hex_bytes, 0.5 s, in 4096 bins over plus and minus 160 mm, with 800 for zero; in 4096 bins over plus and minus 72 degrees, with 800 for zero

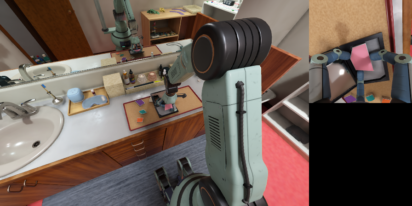R 96 622 457, 2 100 7, -48 7 -88, 50, tips 0 -35 136, 29 16 133, -28 16 133. Base. Camera 638, 0 79 62, 100 0 0

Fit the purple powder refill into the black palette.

7F77F174F79281C7FF9E28008017F28028098137EA80E813800800800
